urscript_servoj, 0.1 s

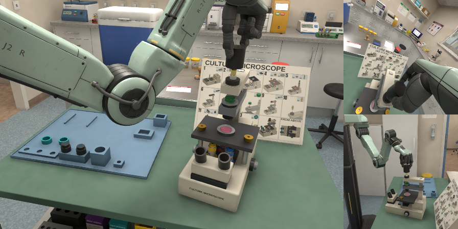R joints 59 49 99 10 -109 -7, 470 -547 401, 4 -2 -100, 71 -71 4, 25, tips 20 25 148, 20 86 150, 8 54 76, -14 52 67. Torso joints 743. Camera -233 -367 561, 89 -2 -45, -1 -100 3
servoj([1.0318, 0.8484, 1.7274, 0.1737, -1.8991, -0.1297])
rq_move(199)
set_thumb([0.020, 0.025, 0.148])
set_index([0.020, 0.086, 0.150])
set_middle([0.008, 0.054, 0.076])
set_ring([-0.014, 0.052, 0.067])
set_torso([0.743])

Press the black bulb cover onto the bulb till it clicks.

servoj([1.0317, 0.8371, 1.7274, 0.1729, -1.8883, -0.1316])
rq_move(233)
set_thumb([0.021, 0.041, 0.145])
set_index([0.022, 0.071, 0.147])
